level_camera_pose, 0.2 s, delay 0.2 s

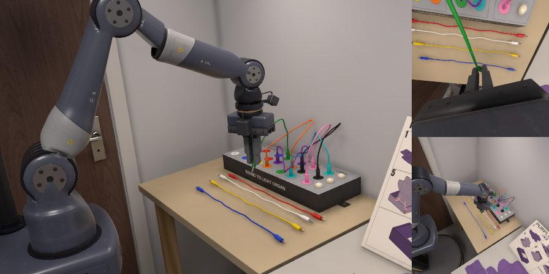R 79 403 1052, 0 100 0, 82 0 -57, 10. Base. Camera 554, -3 30 95, 99 11 0
R520601513500600500582500443010 B500500500

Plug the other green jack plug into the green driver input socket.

R529601527524590535583500443000
